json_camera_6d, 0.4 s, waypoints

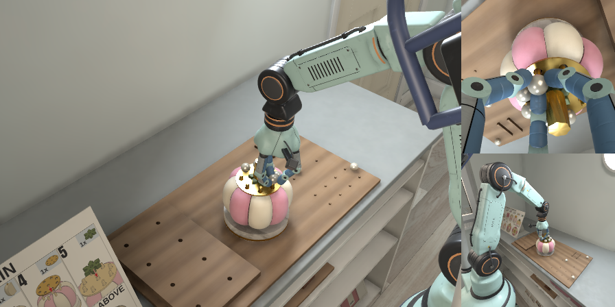R 94 52 1175, -2 76 65, -96 -19 19, 16, tips 0 -15 147, 13 8 147, -15 9 147. Base. Camera 970, 2 -76 -65
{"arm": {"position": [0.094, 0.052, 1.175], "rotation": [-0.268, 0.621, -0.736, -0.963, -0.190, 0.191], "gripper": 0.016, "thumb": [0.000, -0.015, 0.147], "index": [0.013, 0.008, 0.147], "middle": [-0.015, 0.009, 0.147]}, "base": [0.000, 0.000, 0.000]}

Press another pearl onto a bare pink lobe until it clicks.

{"arm": {"position": [0.094, 0.060, 1.182], "rotation": [-0.268, 0.621, -0.736, -0.963, -0.189, 0.191], "gripper": 0.001, "thumb": [0.000, -0.008, 0.144], "index": [0.006, 0.001, 0.143], "middle": [-0.008, 0.004, 0.143]}, "base": [0.000, 0.000, 0.000]}
